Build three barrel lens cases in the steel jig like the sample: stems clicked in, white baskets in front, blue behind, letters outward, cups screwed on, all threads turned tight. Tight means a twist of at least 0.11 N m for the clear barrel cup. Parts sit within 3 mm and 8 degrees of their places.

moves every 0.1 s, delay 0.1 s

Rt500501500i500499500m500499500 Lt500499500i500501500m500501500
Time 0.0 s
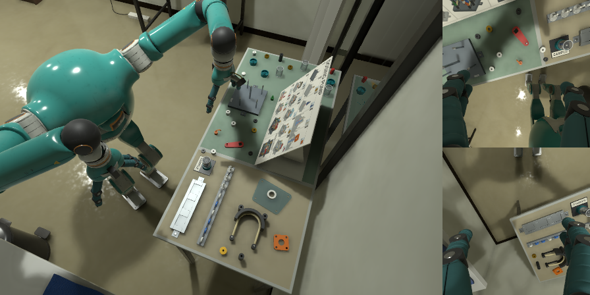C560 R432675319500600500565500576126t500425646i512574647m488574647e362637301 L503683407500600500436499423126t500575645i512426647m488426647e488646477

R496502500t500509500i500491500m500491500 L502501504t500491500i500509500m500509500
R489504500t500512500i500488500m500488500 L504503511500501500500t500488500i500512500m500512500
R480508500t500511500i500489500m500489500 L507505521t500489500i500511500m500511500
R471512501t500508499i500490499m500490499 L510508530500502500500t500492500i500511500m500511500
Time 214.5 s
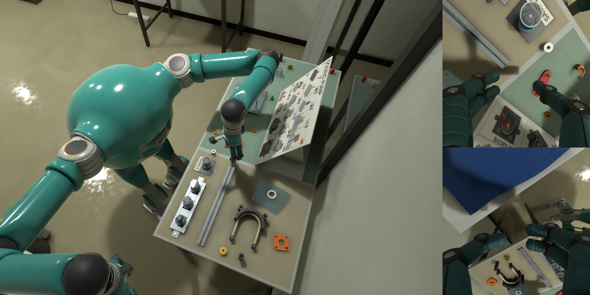C560 R445689257500600500438500578024t500479630i512520631m488520631e377660268 L515718376500600500457500590048t500533645i512468646m488468647e541672449

L533500546501481500500e486491559
L532500546501481500500
L531500546500480500500
L529500547500480500500
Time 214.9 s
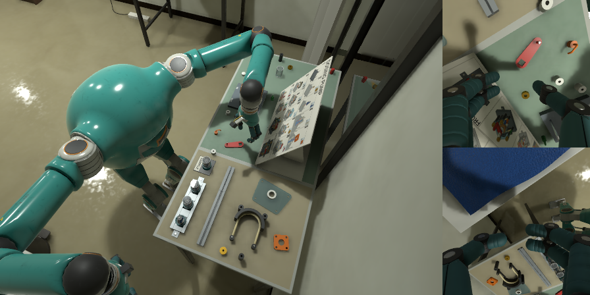C560 R445689257500600500438500578024t500479630i512520631m488520631e377659268 L529718397500600500432500574048t500533645i512468646m488468647e533668474

L529499547501480500500
L528500548501480500500
L527500549500480499500
L526500550500481499500
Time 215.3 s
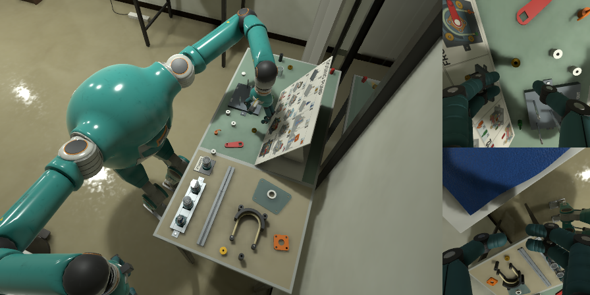C560 R445689257500600500438500578024t500479630i512520631m488520631e377659268 L542718419499600500413499550048t500533645i512468646m488468647e518662492

L524500549501482500500
L523500550501481500500
R500500500 L523500551500481500500e472491517
L522499553500483500500e475493514
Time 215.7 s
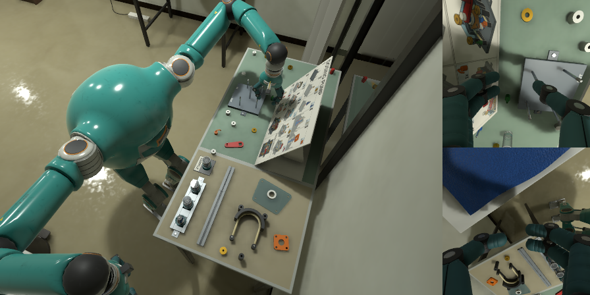C560 R445689257500600500438500578024t500479630i512520631m488520631e377659268 L552718441500600500403500523048t500533645i512468646m488468647e505657501

L522499554500484499500e479494511
L522501554501484499500
L522502554501485500500
L521503552500487500500
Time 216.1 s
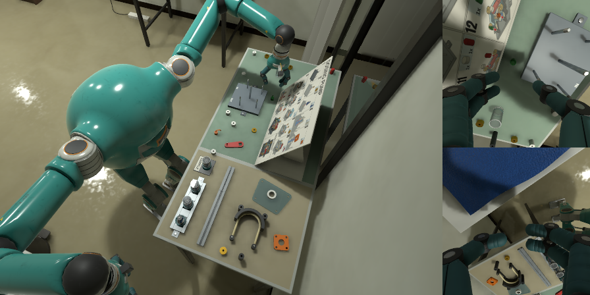C560 R445689257500600500438500578024t500479630i512520631m488520631e377659268 L561719465500600500400500498048t500533645i512468646m488468647e497654505

L521504550500488499500
L518506544501490499500
L515508537501493500500
L512510529501495500500
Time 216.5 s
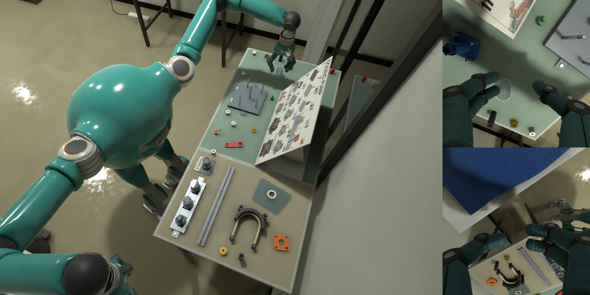C560 R445689257500600500438500578024t500479630i512520631m488520631e377659268 L569721486500600499402500481048t500533645i512468646m488468647e497654504

L509511522500497500500
L505510513500498499500
L502508506
L501505502
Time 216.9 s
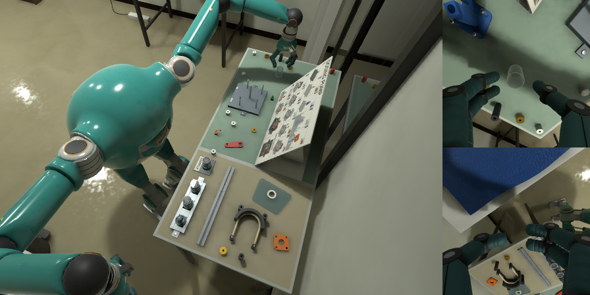C560 R445689257500600500438500578024t500479630i512520631m488520631e377659268 L572725495500600499403500477048t500533645i512468646m488468647e499655504

hold
hold
hold
hold
L498505500t500495500i500505500m500505500e500504502
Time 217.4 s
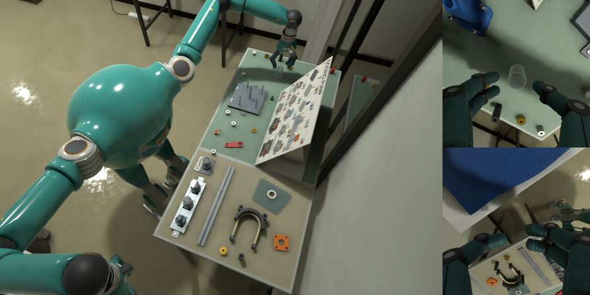C560 R445689257500600500438500578024t500479630i512520631m488520631e377659268 L573726495501600500403500477048t500533645i512468646m488468647e499655504

L497510500
L498512500t500495500m500505500
L499512501t500495500i500505500m500505500
L500510500t500495500i500505500m500505500
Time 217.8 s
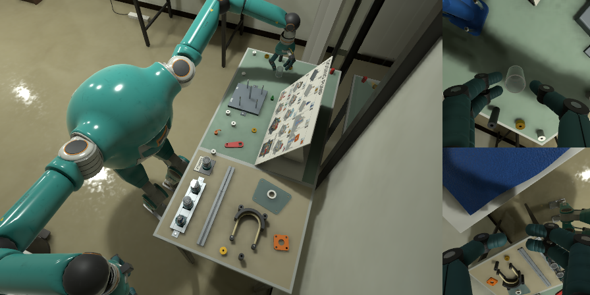C560 R445689257500600500438500578024t500479630i512520631m488520631e377659268 L572731495501600500403500477037t500527645i512473646m488474646e499656504

L500506500t500495500m500505500
L500503500500500501500t500495500i500504500m500505500
Lt500495500i500504500m500505500
Lt500498500i500504500m500505500
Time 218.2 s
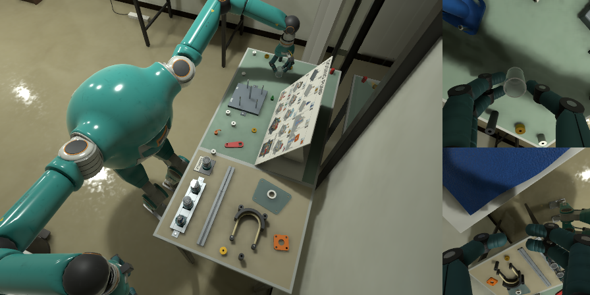C560 R445689257500600500438500578024t500479630i512520631m488520631e377659268 L572732495500600500403500477027t500522646i512478646m488479647e500656504

Lt500501500i500505500m500499500
Lt500495498i500502499m500503499
Lt500488496i500506498m500507497
L500499500t500486495i500506497m500509497
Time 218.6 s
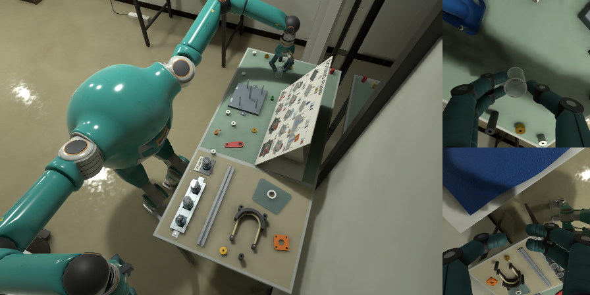C560 R445689257500600500438500578024t500479630i512520631m488520631e377659268 L572732495500600500403500477025t500521645i512479646m488479647e500656504

L500493500500499500500t500488496i500508497m500509497
L499485499500498500500m500510497
L497476495500495500500i500508498
L493469488500492500500
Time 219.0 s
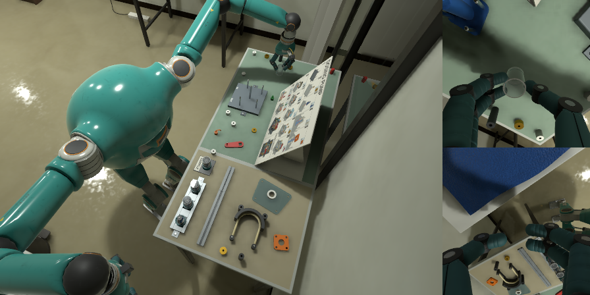C560 R445689257500600500438500578024t500479630i512520631m488520631e377659268 L571726494500600499404500473024t500520645i512480646m488479646e498655504

L486467477500489500500
L480469465500485500500
L475476458500482500500e489494503
L473484454500480500500t500487495i500510497m500512496e492496502
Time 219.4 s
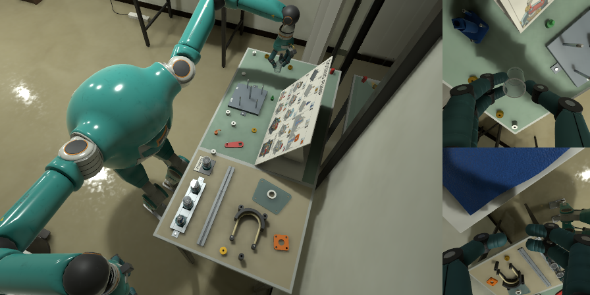C560 R445689257500600500438500578024t500479630i512520631m488520631e377659268 L563713480500600500412500453024t500520645i512480646m488479646e493651505

L472491452500479500500t500485495i500511497m500513496e496496499
L472495453500478500500t500485494i500511496e500496497
L472497453499476500500e504497496
L473499454499474501500m500513496e508499496
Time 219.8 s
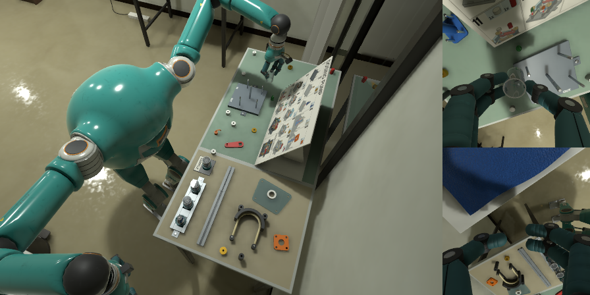C560 R445689257500600500438500578024t500479630i512520631m488520631e377660268 L552710459501600500432501427023t500520645i512480646m488480646e492650505

L474501455499474501500
L474501455499474500500
L474500456499473500500
L474500456500472500500
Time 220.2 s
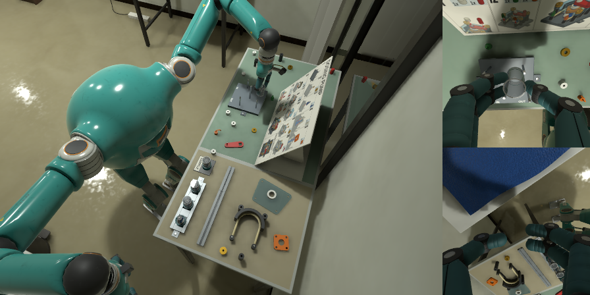C560 R445689257500600500438500578024t500479630i512520631m488520631e377660268 L540710439501600500465500406023t500520645i512480646m488480646e499650501

L475501457500471500500
L476501457499471500500
L476500457499471500500
L476500457499471500500e551539462
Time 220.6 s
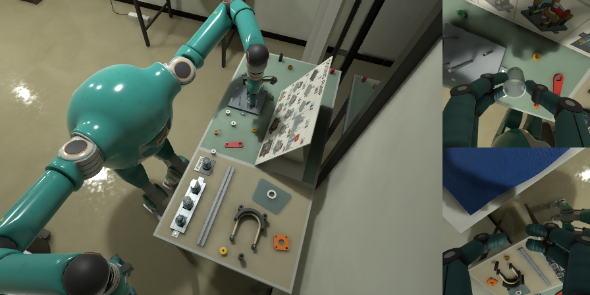C560 R445689257500600500438500578024t500479630i512520631m488520631e377660268 L529710419501600500508500400023t500520645i512480646m488480646e517661492

L476500457499471500500e547534452
L475500457499471500500
L475500457499470500500
L475500457500470500500e525508441
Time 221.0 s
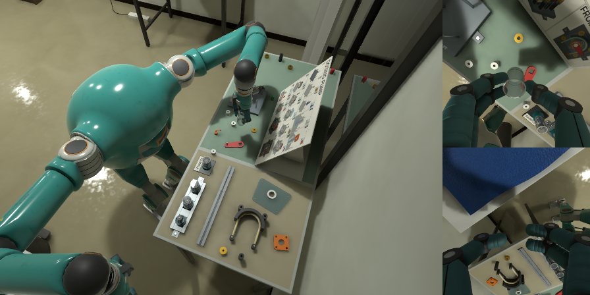C560 R445689257500600500438500578024t500479630i512520631m488520631e377659268 L519710400501600500549500413023t500520645i512480646m488480646e536674470

Re499498501 L476500456500471500500e517497442
L475500456499471501500e510493444
L475500457499472501500e505488449
L475500457499472500500e500486447
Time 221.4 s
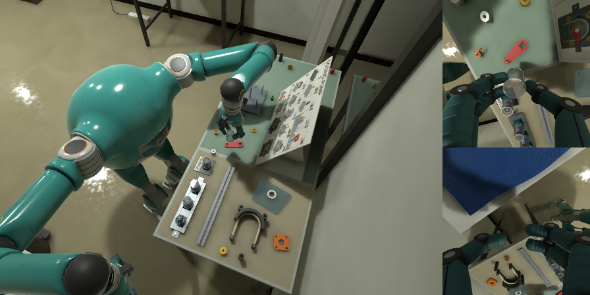C560 R445689257500600500438500578024t500479630i512520631m488520631e376659268 L508710380500600501581500441023t500520645i512480646m488480646e542671444

L475500456499472500500e497490447
L474500455500473501500
L474500455500474501500
L474500455499474500500
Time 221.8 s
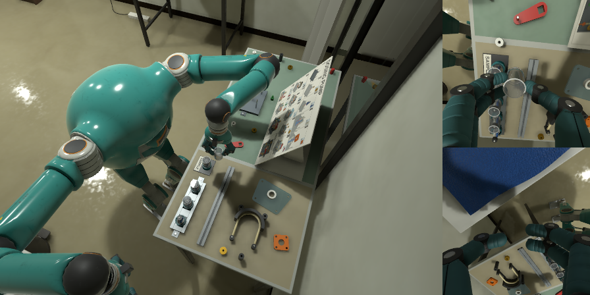C560 R445689257500600500438500578024t500479630i512520631m488520631e376659268 L497710360500600502598500479023t500520645i512480646m488480646e539667420

L473500454499475500500
L473500453499476500500
L473500453499477500500
L472500452499478500500
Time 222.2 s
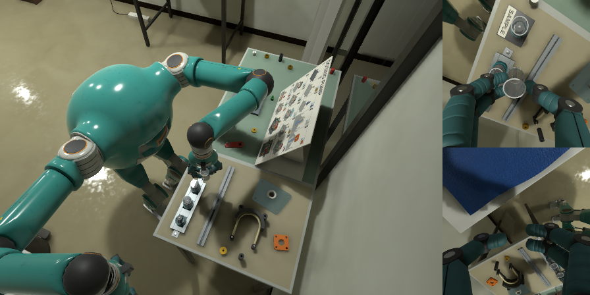C560 R445689257500600500438500578024t500479630i512520631m488520631e376659268 L485710340500600501599500516023t500520645i512480646m488480646e530664398

L472502452499480500500
L473503454499483500500
L476504459499486500500
L480505465499489500500
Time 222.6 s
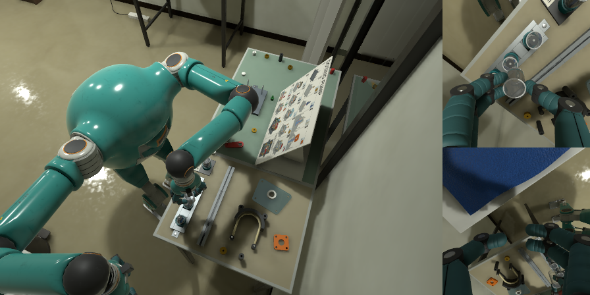C560 R445689257500600500438500578024t500479630i512520631m488520631e376659268 L474712320500600502591499541023t500520645i512480646m488480646e515663381

L484506471499492500500
L488507478499495500500
L492507486499497500500t500488496i500509497m500512496
L496507493500498500500t500490497i500507498m500510497
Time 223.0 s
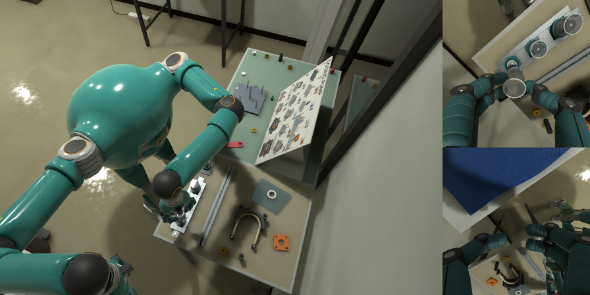C560 R445689257500600500438500578024t500479630i512520631m488520631e376659268 L468715310500600501587499549023t500520645i512480646m488480646e506664373

L499504497
hold
L500500500499500501500
hold
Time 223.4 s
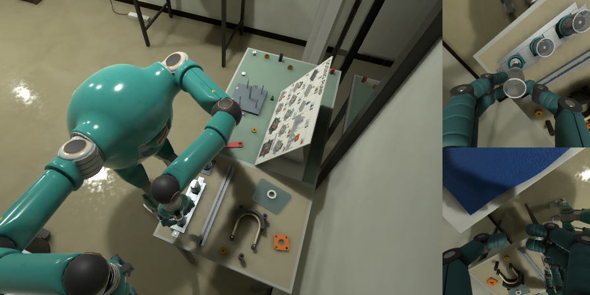C560 R445689257500600500438500578024t500479630i512520631m488520631e376659268 L468716309500600501586500550023t500520645i512480646m488480646e506665373

hold
hold
L498502503499500499500
L497504507
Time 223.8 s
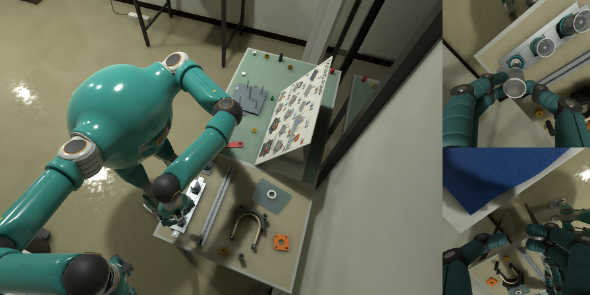C560 R445689257500600500438500578024t500479630i512520631m488520631e376659268 L468716309500600500586500550023t500520645i512480646m488480646e507665373

L497507507497500499500
L498510505496500498500
L498511504496500498500
L498511503497500498500
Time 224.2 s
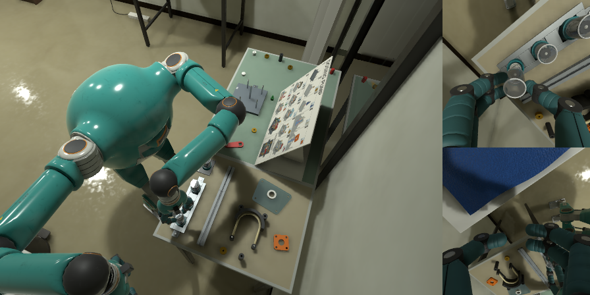C560 R445689257500600500438500578024t500479630i512520631m488520631e376659268 L467720312503600495586500550023t500520645i512480646m488480646e509666375

L499510502497500499500
L500509501498500499500
L500507501498500499500
L499505501
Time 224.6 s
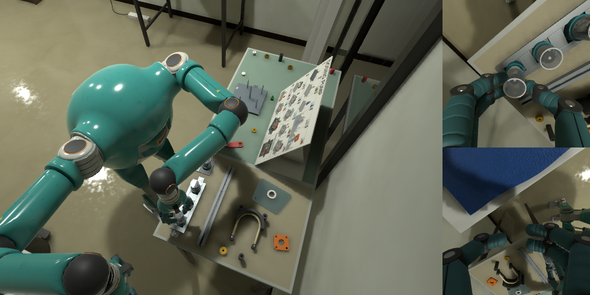C560 R445689257500600500438500578024t500479630i512520631m488520631e376659268 L467724312505599491586500550023t500520645i512480646m488480646e511668376

hold
hold
hold
L500503500498500499500
L500505500497500499500
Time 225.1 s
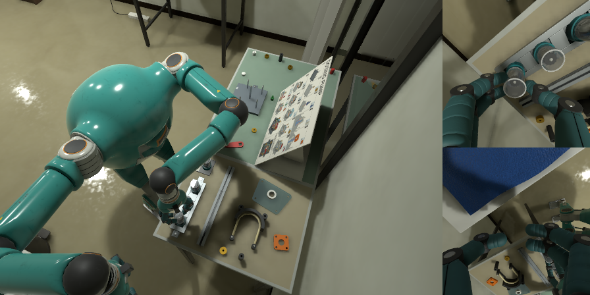C560 R445689257500600500438500578024t500479630i512520631m488520631e376659268 L467724312505599491586500550023t500520645i512480646m488480646e511668376

L500504500498500499500
L500502500
L499501501
L499501501
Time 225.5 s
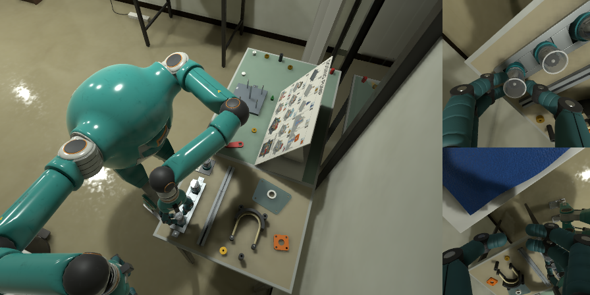C560 R445689257500600500438500578024t500479630i512520631m488520631e376659268 L467726312507599488586500550023t500520645i512480646m488480646e512668376

L500501500502500501500
L501500499504500502500
L501501498506500503500
L502502496507500504500
